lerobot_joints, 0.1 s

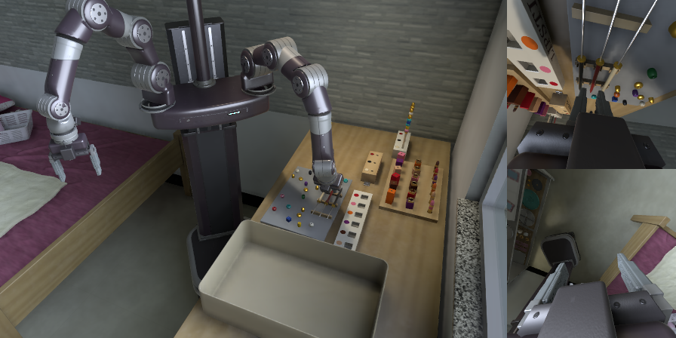R joints 46 12 33 99 0 36 -46, 309 -446 300, 0 0 -100, 0 -100 0, 94. L joints 16 66 26 76 -45 43 -16, 348 380 66, -42 38 -82, -67 -74 1, 20. Torso joints 816. Base. Camera 1321 -139 951, -79 18 -59, 26 97 -4
{"right_j1.pos": 46.1, "right_j2.pos": 12.1, "right_j3.pos": 32.7, "right_j4.pos": 99.1, "right_j5.pos": 0.0, "right_j6.pos": 36.1, "right_j7.pos": -46.2, "right_grip.pos": 100, "left_j1.pos": 15.5, "left_j2.pos": 65.7, "left_j3.pos": 25.6, "left_j4.pos": 76.0, "left_j5.pos": -45.2, "left_j6.pos": 42.7, "left_j7.pos": -16.3, "left_grip.pos": 21, "t1.pos": 816.2, "forward.pos": 0.0, "left.pos": 0.0, "turn_left.pos": 0.0}

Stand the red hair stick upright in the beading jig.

{"right_j1.pos": 46.1, "right_j2.pos": 12.1, "right_j3.pos": 32.7, "right_j4.pos": 99.1, "right_j5.pos": 0.0, "right_j6.pos": 36.1, "right_j7.pos": -46.1, "right_grip.pos": 100, "left_j1.pos": 15.5, "left_j2.pos": 67.7, "left_j3.pos": 25.3, "left_j4.pos": 74.4, "left_j5.pos": -44.8, "left_j6.pos": 42.9, "left_j7.pos": -16.1, "left_grip.pos": 21, "t1.pos": 816.1, "forward.pos": 0.0, "left.pos": 0.0, "turn_left.pos": 0.0}
